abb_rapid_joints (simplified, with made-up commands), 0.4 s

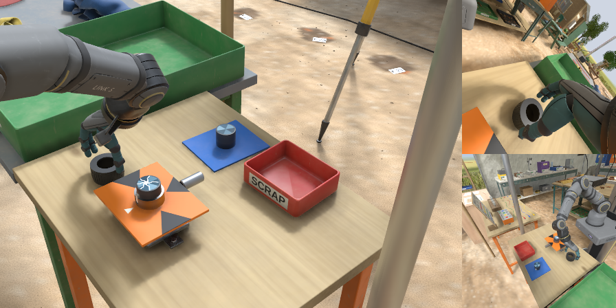R joints 13 46 43 92 9 56 -102, 423 230 40, 0 0 -100, -47 88 0, 65, tips 13 0 104, 18 77 105, 3 78 106. Torso joints 512. Base. Camera 332 -520 616, 32 72 -61, 92 -40 1
MoveAbsJ [13.1,45.8,42.6,92.2,9.1,56.0,-102.4], v10, fine, tool0;
g_MoveTo 64.7;
Set_thumb [12.9,0.3,104.5];
Set_index [17.7,77.3,105.5];
Set_middle [3.0,77.9,105.6];
Set_torso [511.6];
Set_base [0.0,0.0,0.0];

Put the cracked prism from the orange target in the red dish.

MoveAbsJ [26.6,27.9,44.9,103.7,22.0,49.7,-91.9], v200, fine, tool0;
g_MoveTo 53.5;
Set_thumb [13.0,9.6,104.5];
Set_index [17.6,71.0,105.4];
Set_middle [3.1,72.4,104.6];
Set_base [-0.1,0.1,0.0];
